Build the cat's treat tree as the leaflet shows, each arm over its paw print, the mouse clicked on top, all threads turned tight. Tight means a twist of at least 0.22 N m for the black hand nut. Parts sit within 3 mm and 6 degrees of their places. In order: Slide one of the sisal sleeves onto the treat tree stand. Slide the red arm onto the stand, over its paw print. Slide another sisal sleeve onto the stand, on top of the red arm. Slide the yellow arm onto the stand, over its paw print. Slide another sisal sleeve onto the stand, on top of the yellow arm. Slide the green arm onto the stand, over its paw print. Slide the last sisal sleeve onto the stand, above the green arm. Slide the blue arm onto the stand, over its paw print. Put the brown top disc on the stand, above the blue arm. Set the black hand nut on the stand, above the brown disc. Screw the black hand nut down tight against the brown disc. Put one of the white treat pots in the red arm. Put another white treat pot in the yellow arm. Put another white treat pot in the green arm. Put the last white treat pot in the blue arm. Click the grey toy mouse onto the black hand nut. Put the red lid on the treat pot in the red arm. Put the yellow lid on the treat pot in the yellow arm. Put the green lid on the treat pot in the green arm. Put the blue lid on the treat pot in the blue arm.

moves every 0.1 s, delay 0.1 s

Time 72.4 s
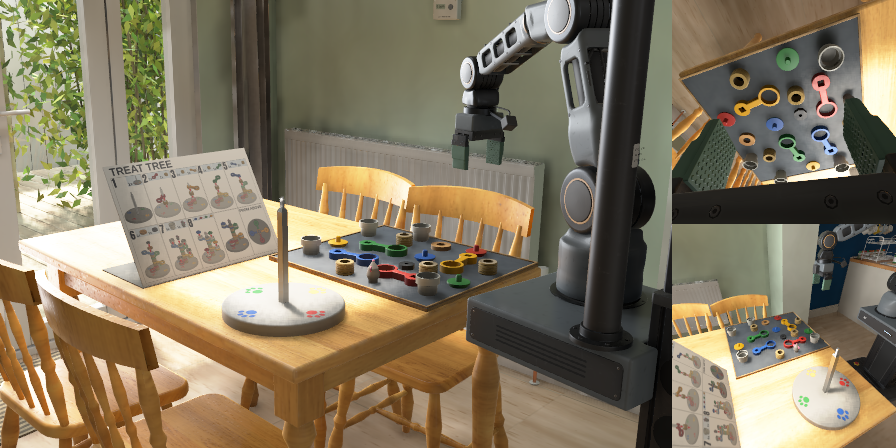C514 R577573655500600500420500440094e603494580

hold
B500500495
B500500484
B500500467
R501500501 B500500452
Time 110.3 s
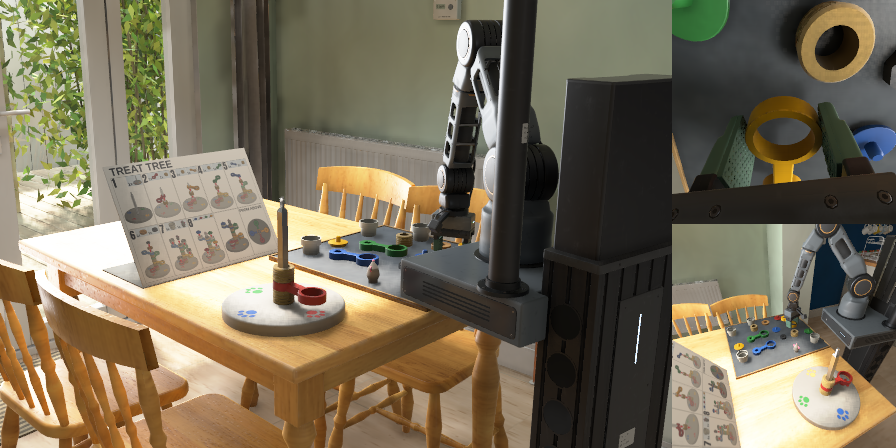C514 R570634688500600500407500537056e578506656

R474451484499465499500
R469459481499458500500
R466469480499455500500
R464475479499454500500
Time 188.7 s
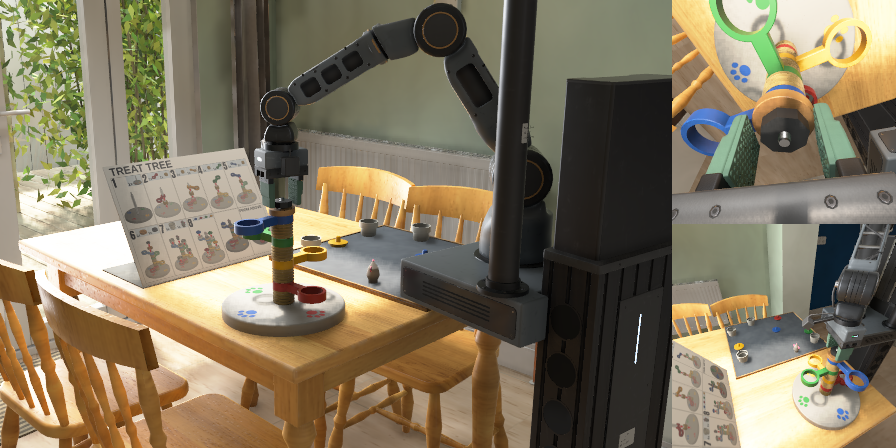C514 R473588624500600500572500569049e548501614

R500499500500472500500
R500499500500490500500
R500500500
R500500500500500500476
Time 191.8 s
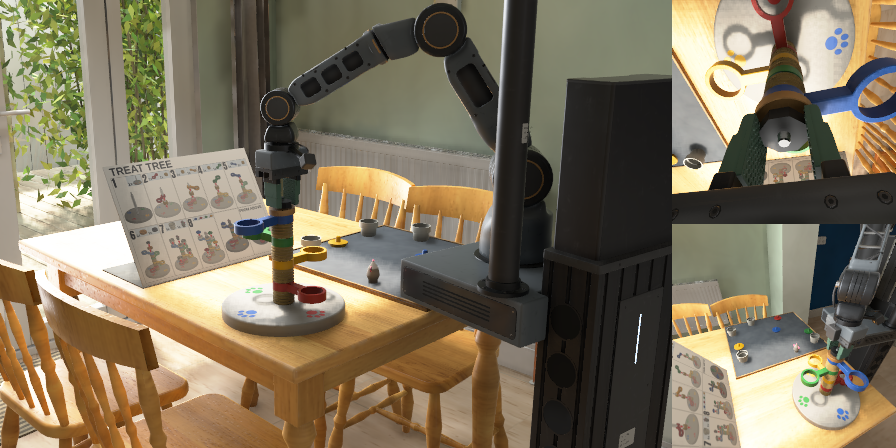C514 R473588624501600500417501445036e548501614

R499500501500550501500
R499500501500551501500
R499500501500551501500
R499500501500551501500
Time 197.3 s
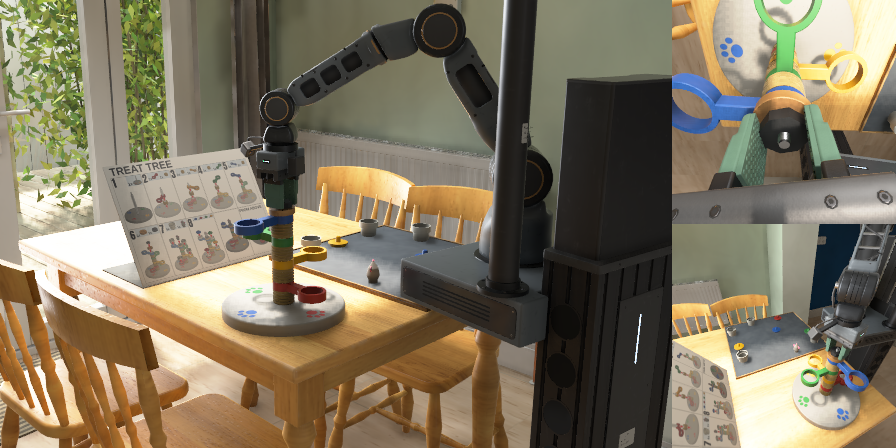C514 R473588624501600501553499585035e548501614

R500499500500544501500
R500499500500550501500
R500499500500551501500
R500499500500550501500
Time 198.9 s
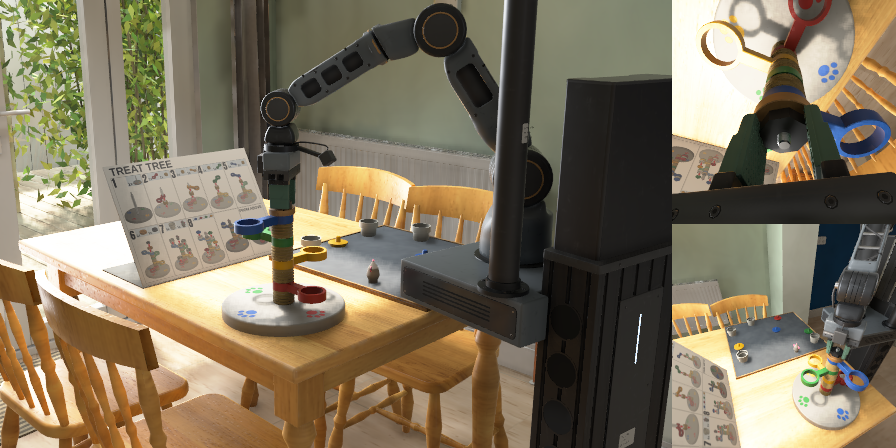C514 R473589624501600500471500404035e548501614

R499499501500551500500
R499499501500551500500
R499499501500550500500
R499499501500550500500
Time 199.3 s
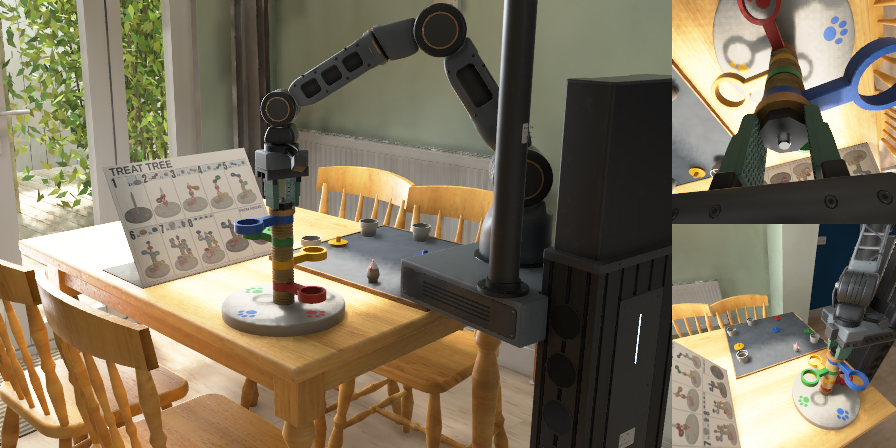C514 R473589624500600500408500462035e548501614

R499499501500551500500
R499499501500551500500
R499499501500550500500
R500499501500551500500
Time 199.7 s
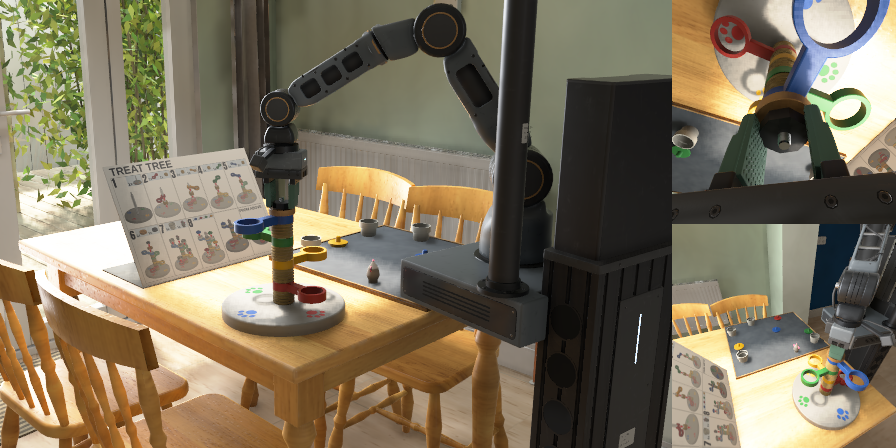C514 R473589624500600500407500538035e548501614

R500499501500551500500
R500499501500551500500
R500499501500548500514
R500499501500529500500
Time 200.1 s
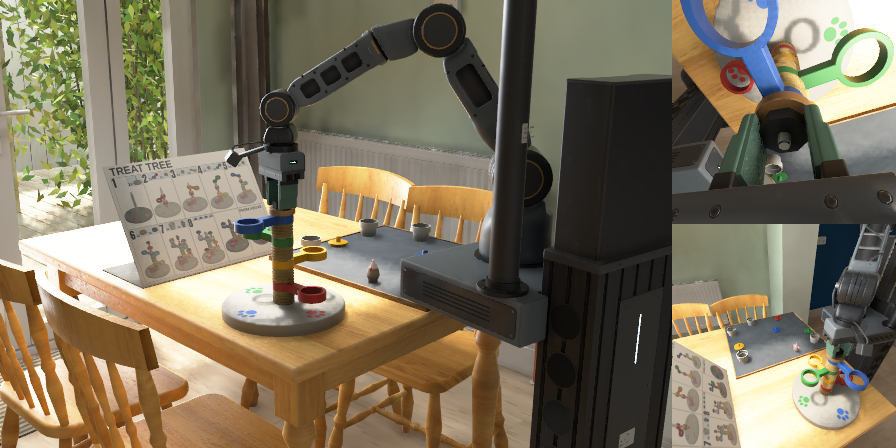C514 R473589624501600500461500592035e548501614

R500499501500509500500
hold
R500499501500500500500
hold
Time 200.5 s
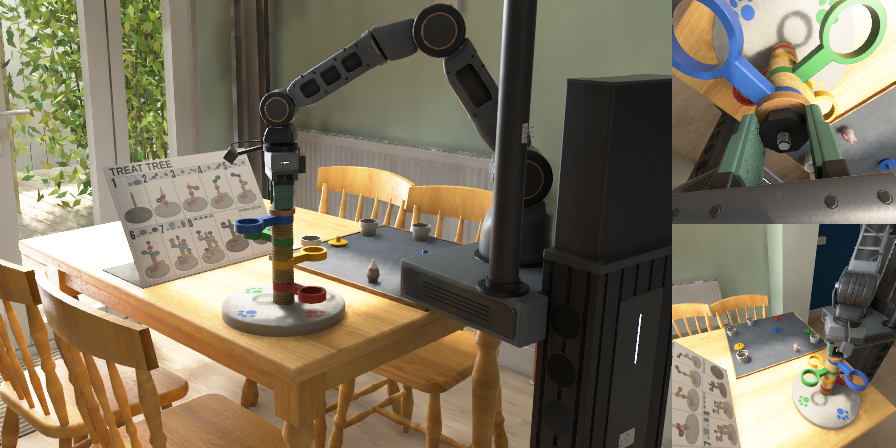C514 R472588624500600500477500597046e548501614

hold
hold
R500500499500478500500
R500500499500456500500
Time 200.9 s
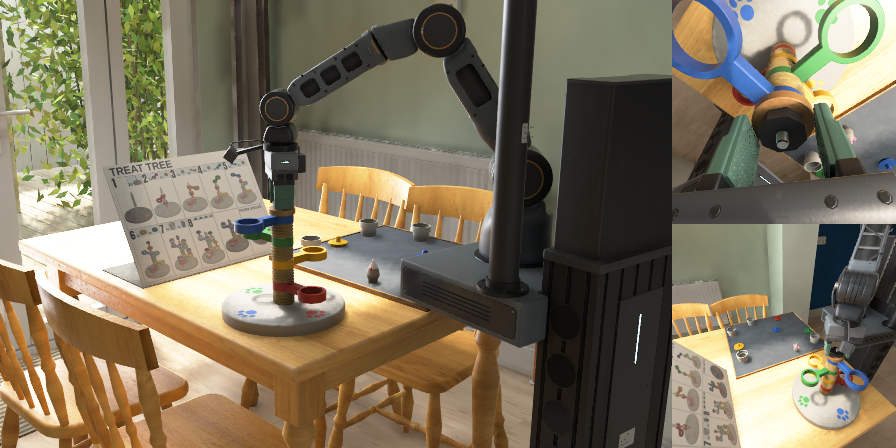C514 R472588624501600500464500593049e548501614

R501500500500450500500
R501500500500450500500
R500500500500449500500
R500500500500449500500
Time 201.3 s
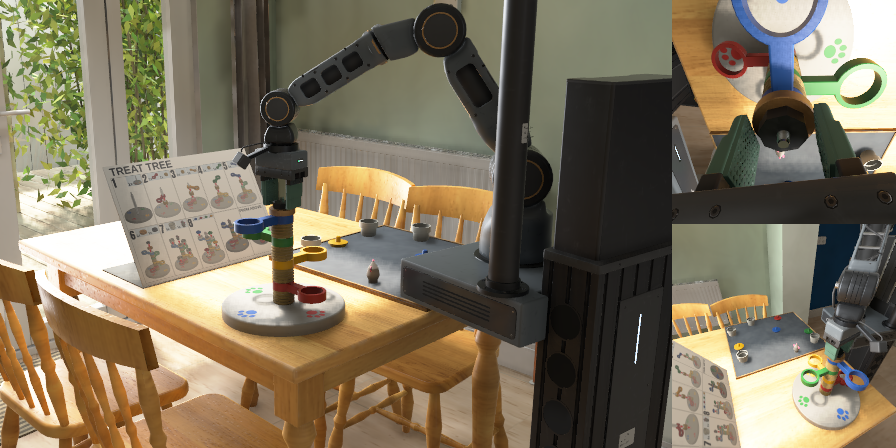C514 R473589624500600500413500549049e548501614

R500500500500450500500
R501500500500449500500
R501500500500449500500
R500500501501449500500
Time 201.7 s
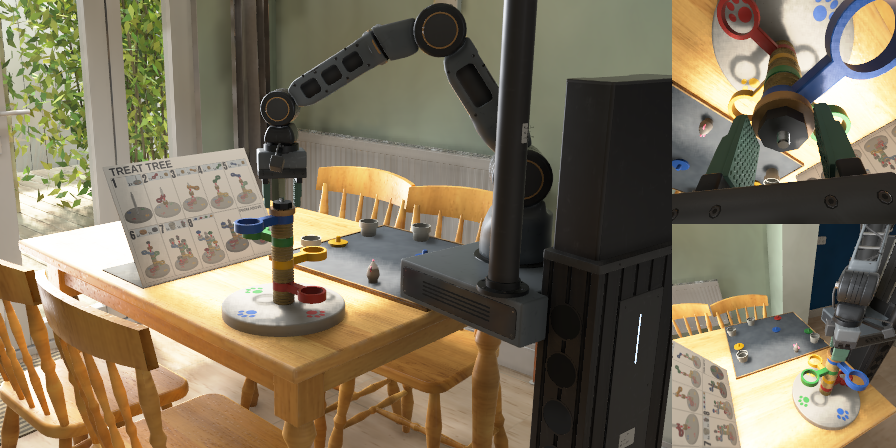C514 R473589624500600500407500464049e548501614

R500500501501450500500
R500500500500450499500
R501500500500449499500
R500500500500449500500
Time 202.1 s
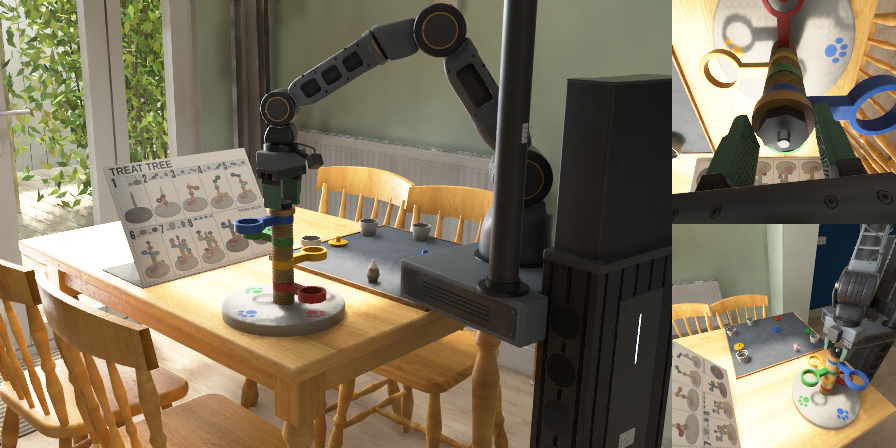C514 R473589624501600500459501409049e548501614

R500500500500449500500
R500500500500450500500
R500500500500450500500
R500500501500449500500
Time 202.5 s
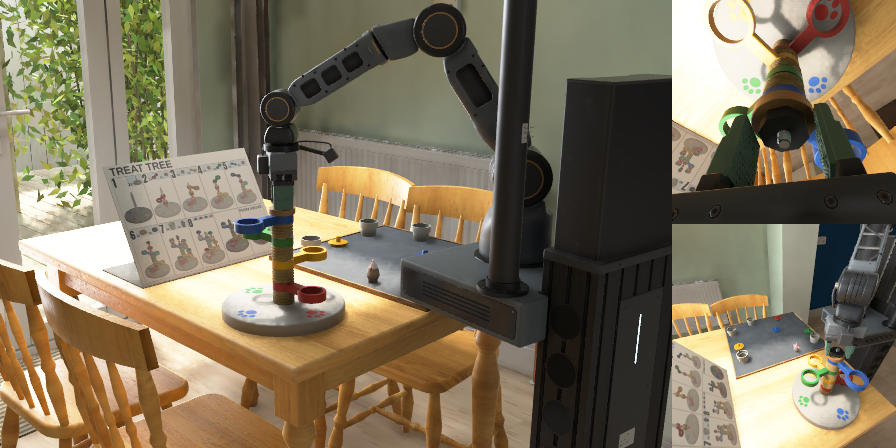C514 R473589624500600500536500407049e548501614

R500500501501450500500
R500500500501449500500
R500499500500449500500
R500500500500450500500
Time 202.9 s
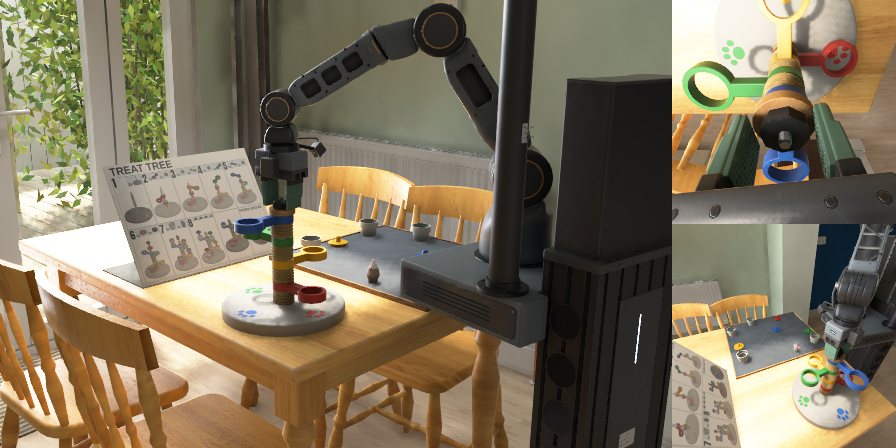C514 R473589624500600500591500459049e548501614

R500500500500449500500
R500500500500453500500
R500500500500471500500
R500500500500491500500
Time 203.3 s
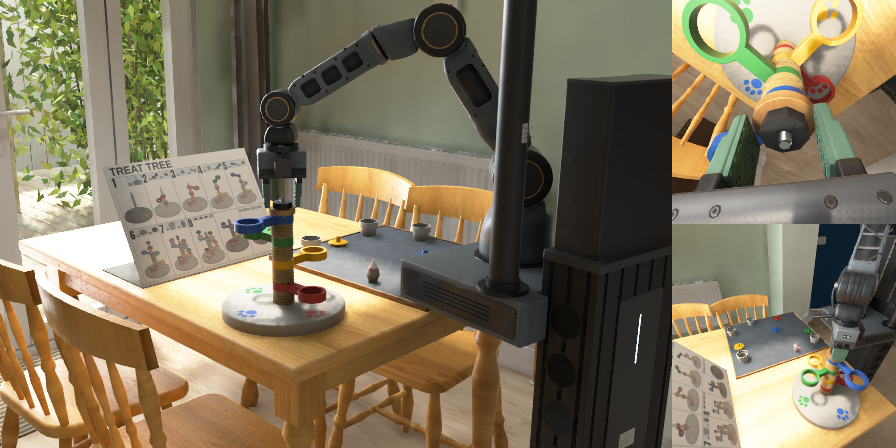C514 R473589624500600500598500522049e548501614

hold
R500500500500500500476
hold
hold
hold
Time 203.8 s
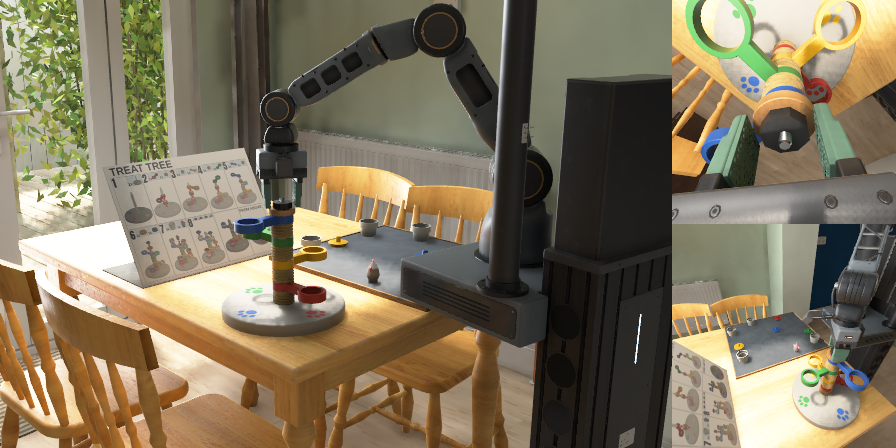C514 R473589624500600500597500523041e548501614

hold
hold
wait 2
R500500500500523500500
R500500500500545500500
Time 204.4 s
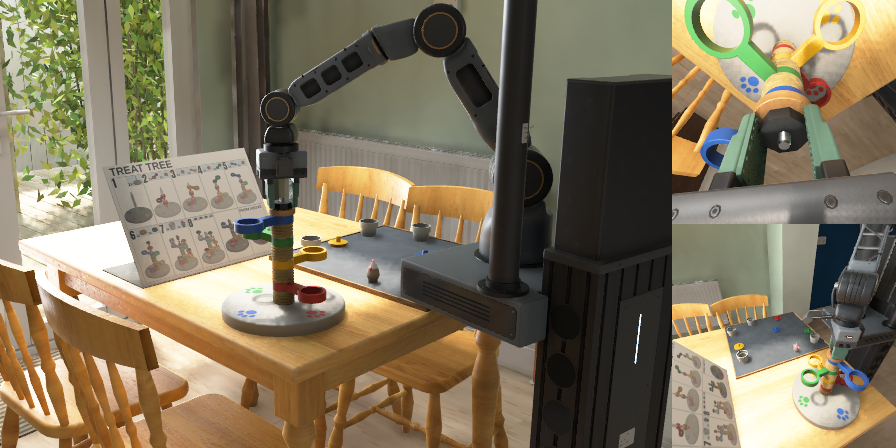C514 R473589624500600500598500518035e548501614

R500500500500552500500
R500500500500552500500
R500500500500552500500
R500500500500552500500
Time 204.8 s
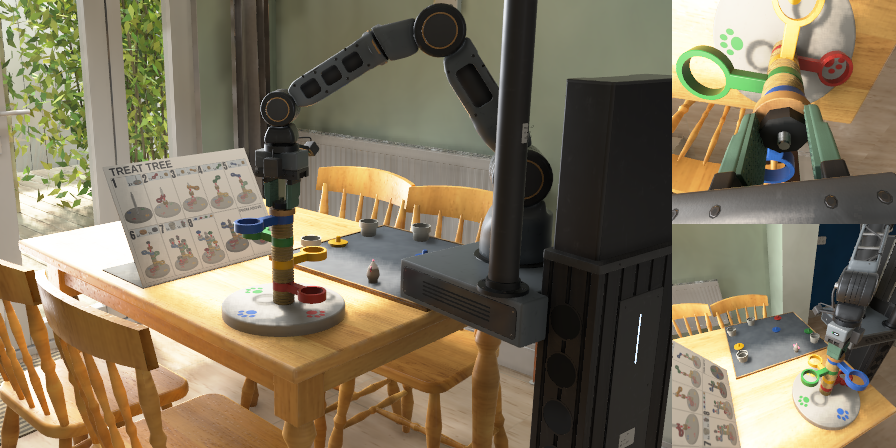C514 R473589624500600500582500443035e548501614

R500500500500553500500
R499500500500553500500
R499500500500553500500
R499500500500553500500
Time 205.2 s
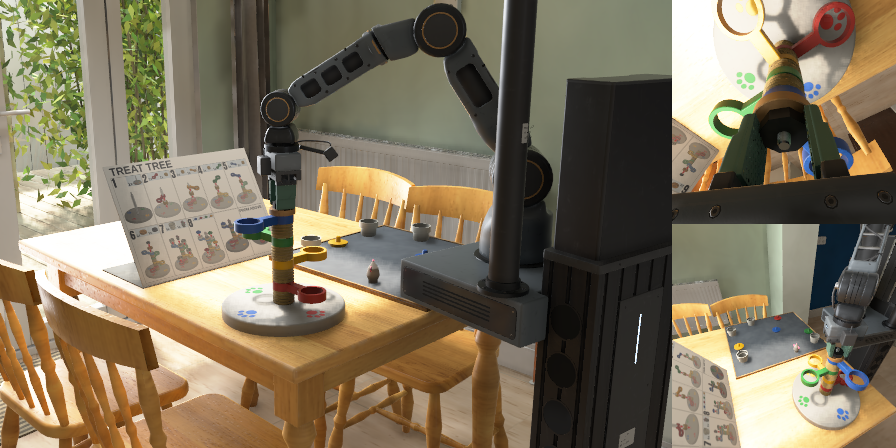C514 R473589624501600500525500403035e548501614

R499499500500552500500
R499500500500552501500
R499500500500553501500
R499500500500553501500
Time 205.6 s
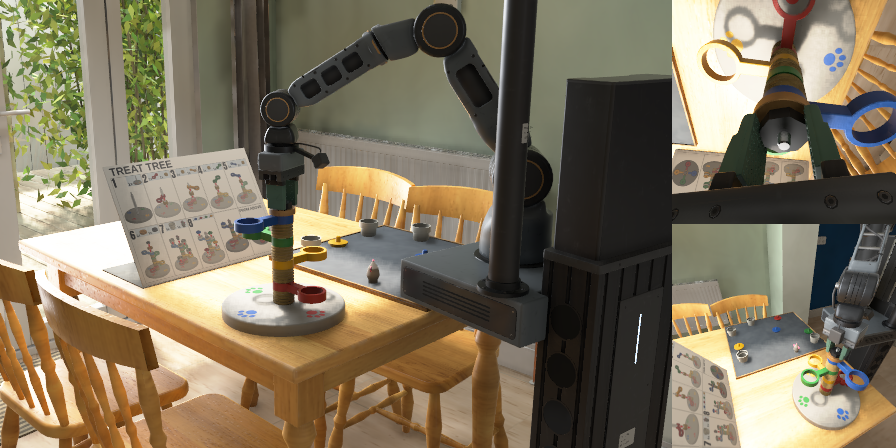C514 R473589624501600500438501421035e548501614

R499500501500552501500
R499500501500551501500
R499500501500544501500
R499500501500535501500
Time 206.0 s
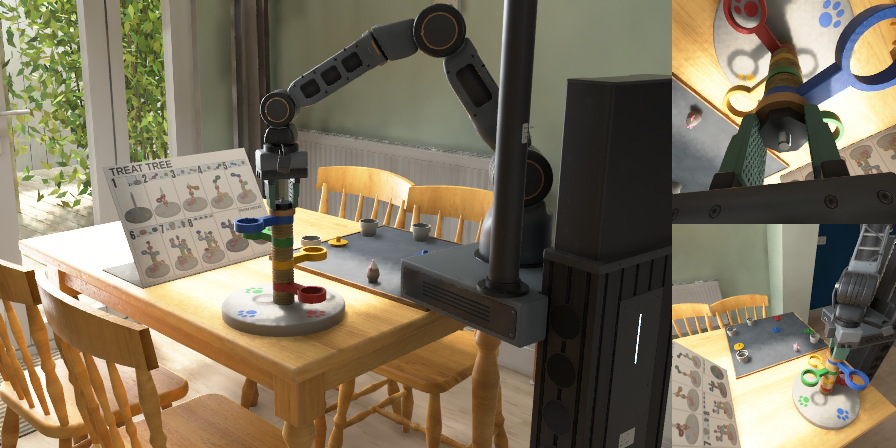C514 R473589624501600500401501487035e548501614

R499500501500528501500
R499499501500523501500
R500499501500515501500
R500500500500498500500
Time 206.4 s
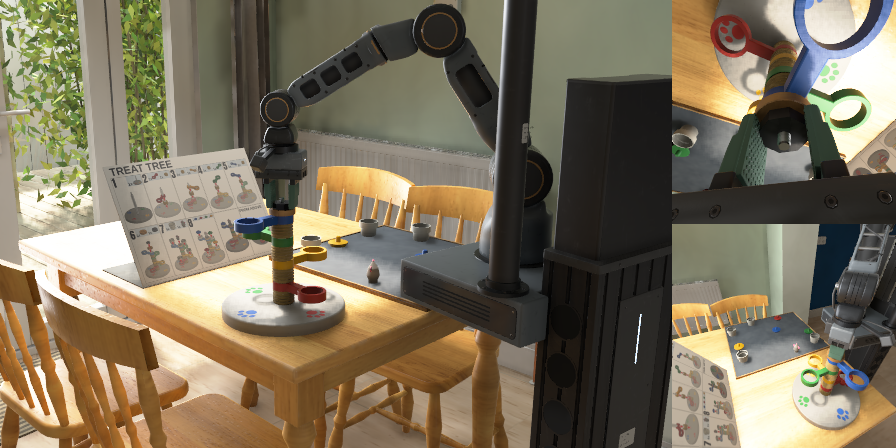C514 R473589624501600500403501524035e548501614

hold
hold
hold
hold
R500500501500502500500
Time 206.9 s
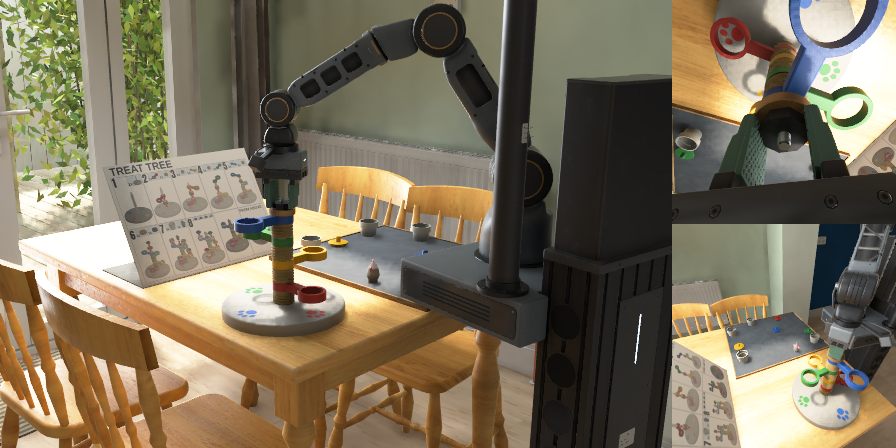C514 R473589624501600500402501522035e548501614

R500500501500507500500
R500500500500511500500
R500500500500512500500
R500500500500513500500
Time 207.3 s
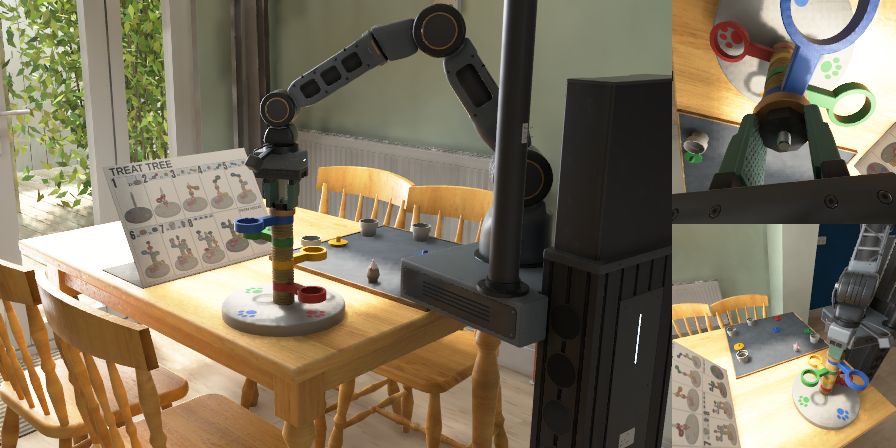C514 R473589624501600500405501532035e548501614

R500500500500512500500
R500500500500508500500
hold
hold
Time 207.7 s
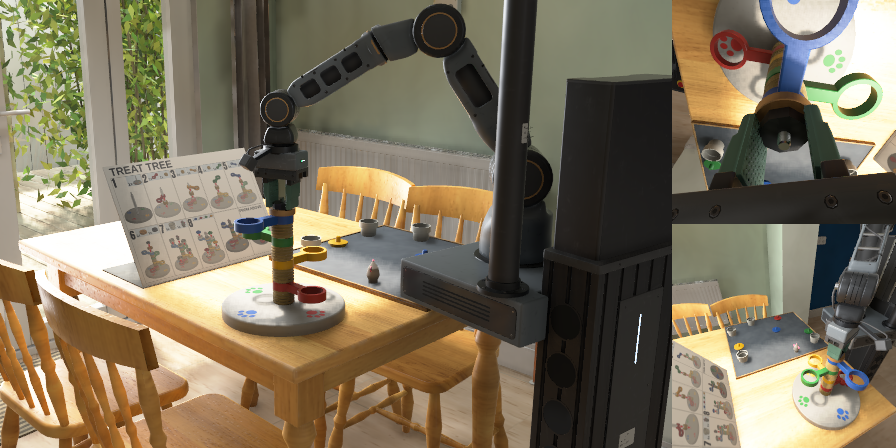C514 R473589624501600500409501542035e548501614

R500500500500505500500
R500500500500509500500
R500500500500511500500
R500500500500511500500
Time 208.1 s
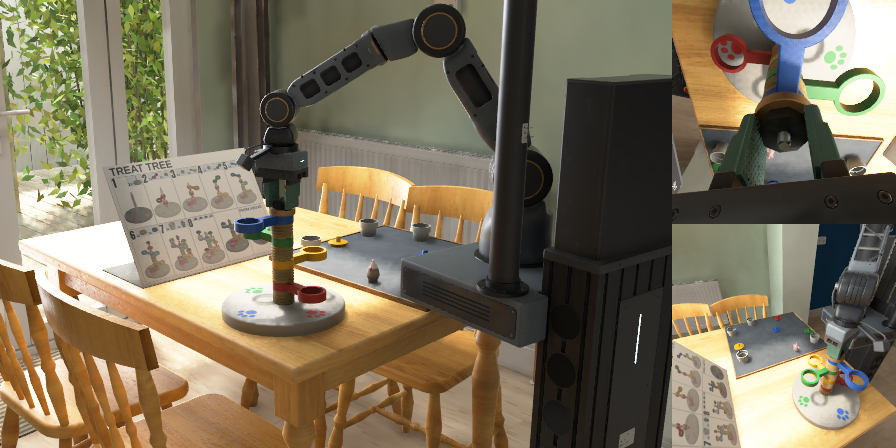C514 R473589624501600500414501552035e548501614

R500500500500511500500
R500500500500511500500
R500500500500508500500
hold
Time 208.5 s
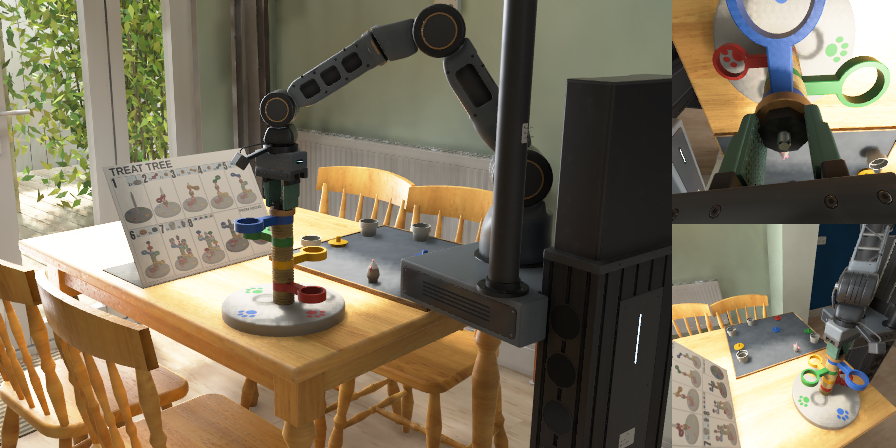C514 R473589624501600500422501562035e548501614

hold
R500500500500505500500
R500500500500509500500
R500500500500512500500
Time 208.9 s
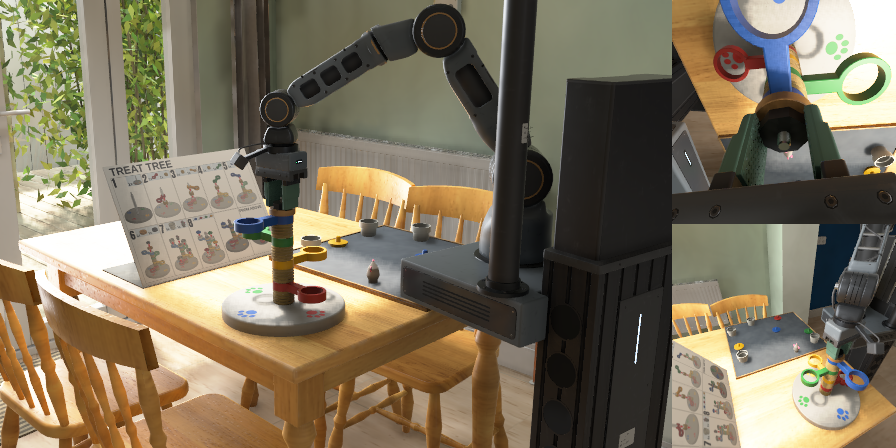C514 R473589624501600500424501565035e548501614

R500500500500513500500
R500500500500513500500
R500500500500512500500
R500500500500509500500
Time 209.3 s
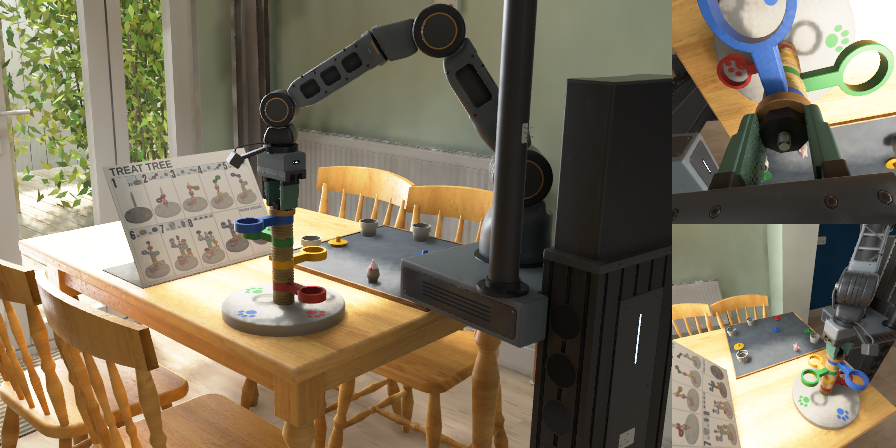C514 R473589624501600500436500577036e548501614

hold
hold
R500500500500502500516
hold
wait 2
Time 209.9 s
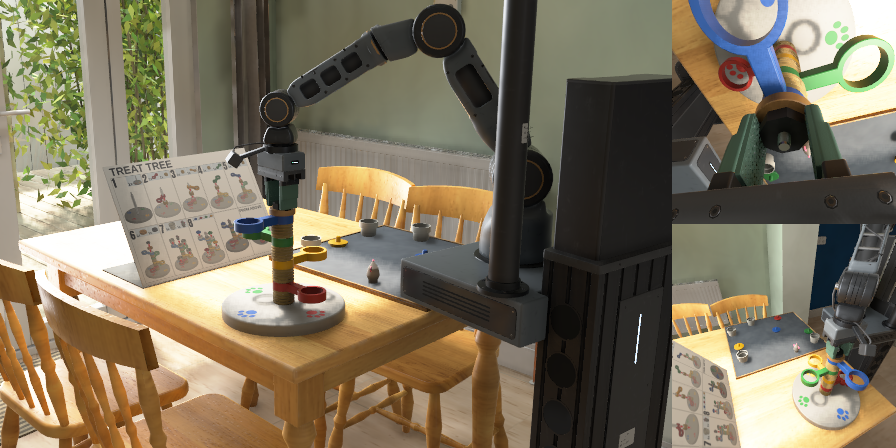C514 R473589624501600500438500579037e548501614

hold
hold
hold
hold
R501491501
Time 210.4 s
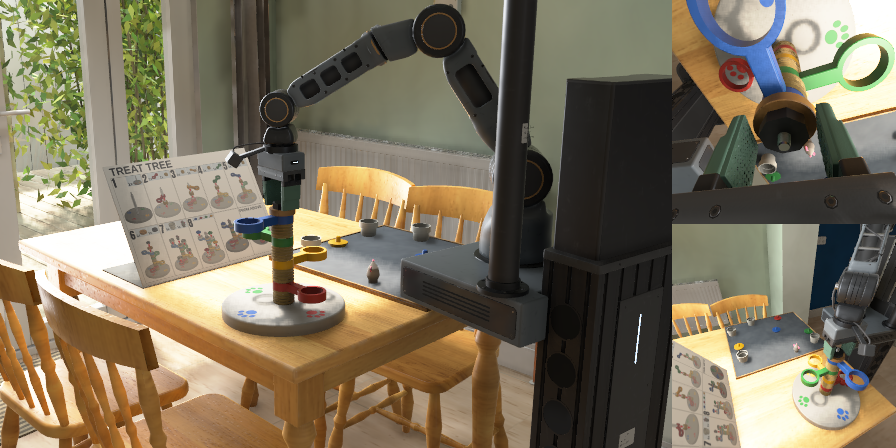C514 R473589624501600500439500580052e548501614

R503483504
R511484516
R519492530500501500500
R527502542500504500500
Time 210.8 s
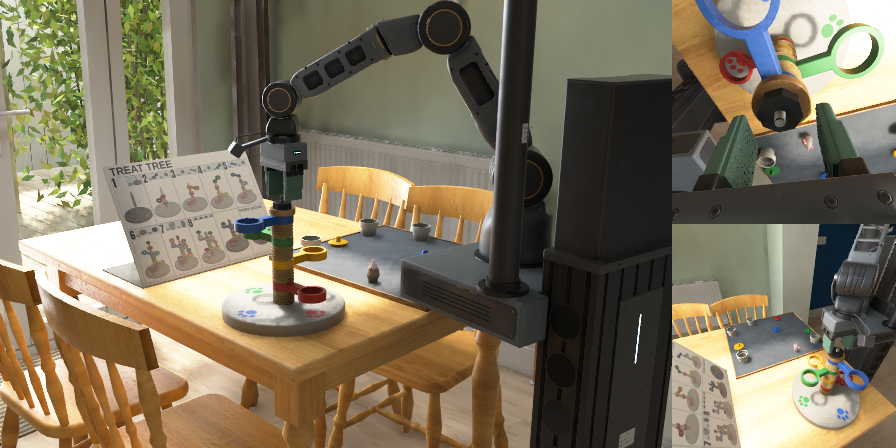C514 R476583629501600500440500580052e553498616

R531510548500507500500
R533515551500509500500
R533518551500511500500
R533519551501514499500
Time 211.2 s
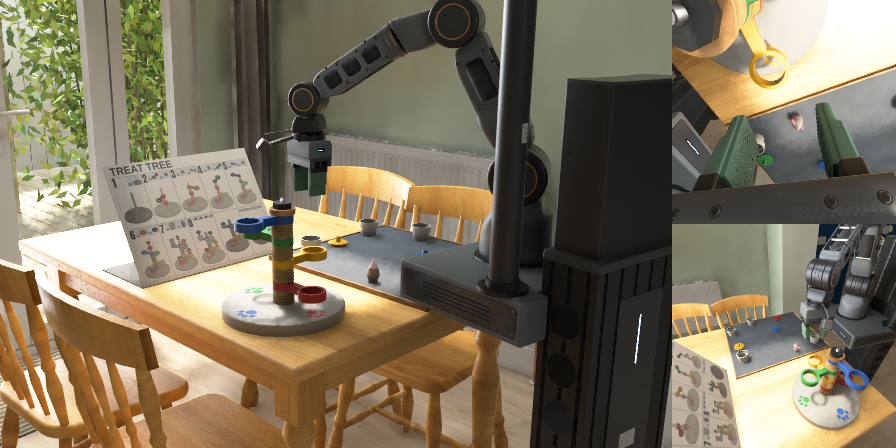C514 R489588650500600499449501586052e558497623

R534519551501516499517
R533519551500517500500
R533519551500517500500
R533519552501517500500
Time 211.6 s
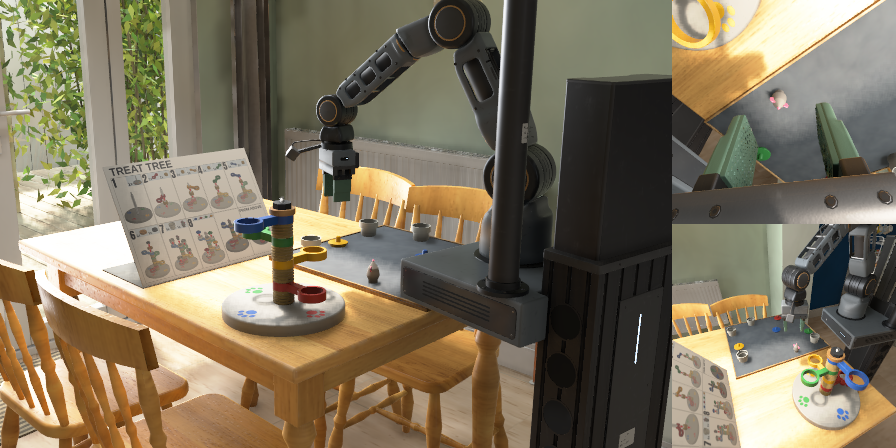C514 R504596673500600499472501596056e560499632

R533518551501517500500
R534518551501518499500
R533519551501517499500
R532519552501517500500
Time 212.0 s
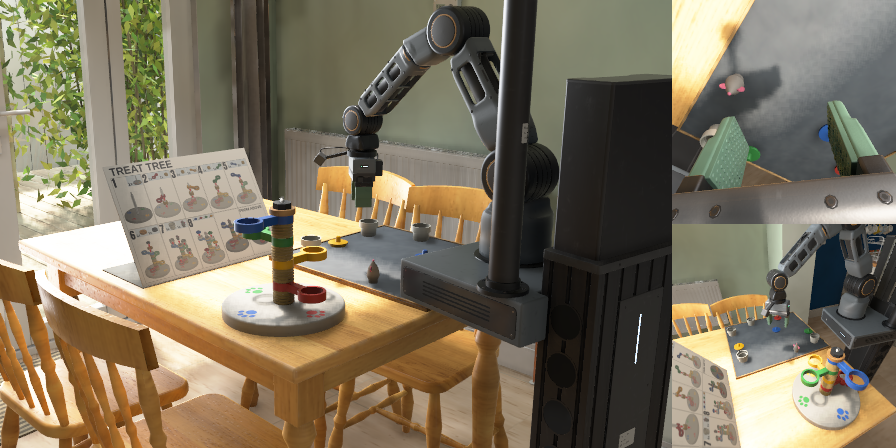C514 R519605695500600499498501600069e561504645

R533519551501517500500
R533519551501517500500
R533519552500517500500
R533519552500516500500
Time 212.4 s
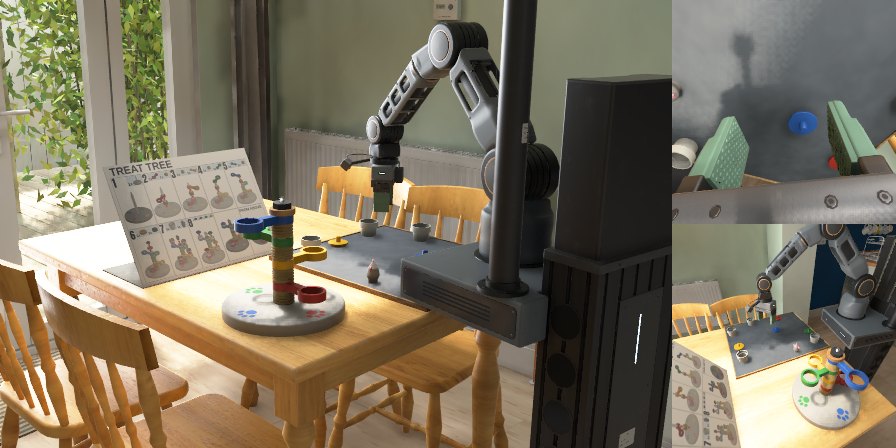C514 R534613718500600499524501597069e565513660

R533519552501515500500
R533518551501513499500
R533519550501510499500
R531520548501507500500
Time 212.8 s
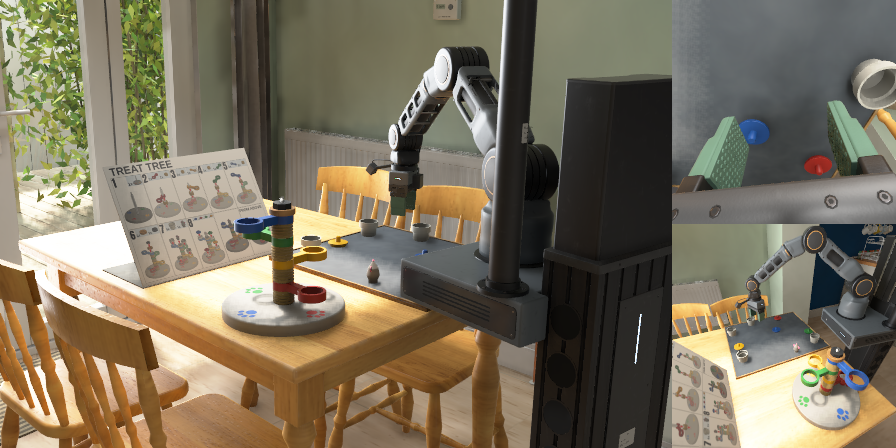C514 R548621741500600499544501590069e570528674

R527519543501504500500
R520518532
R511515519
R504509508
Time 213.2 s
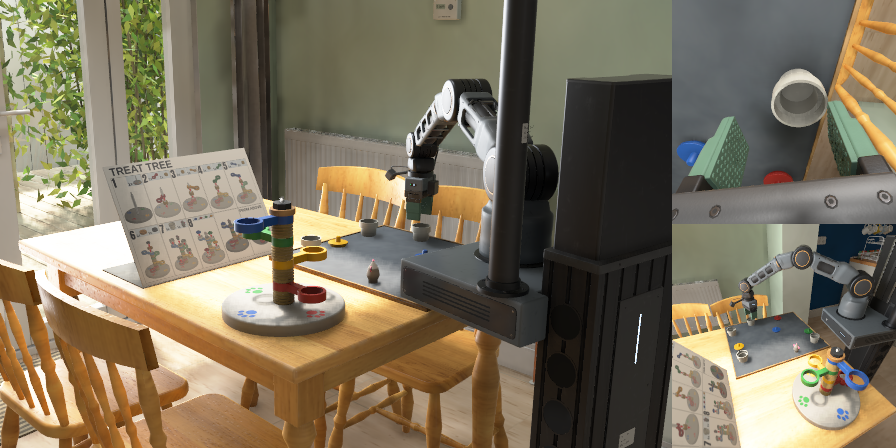C514 R559629757500600499549501587069e574544682

R501503502
hold
hold
hold
R500507500
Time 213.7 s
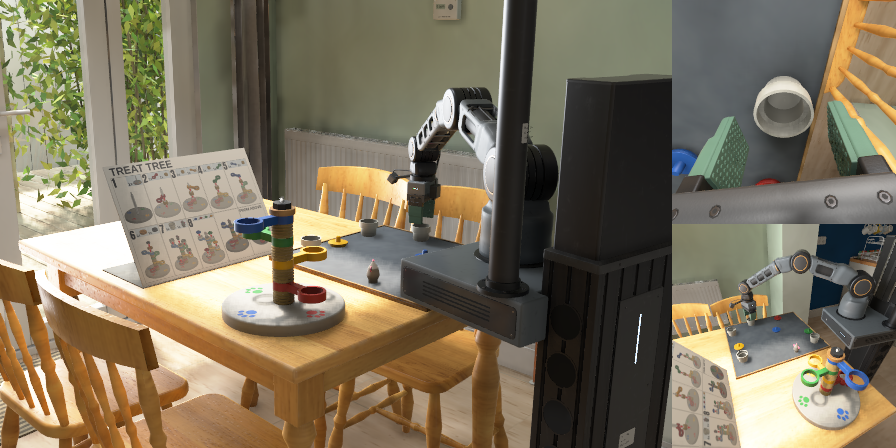C514 R559630758500600500548500587069e574545682

R500514500
R500516500
R499514500
R499509500
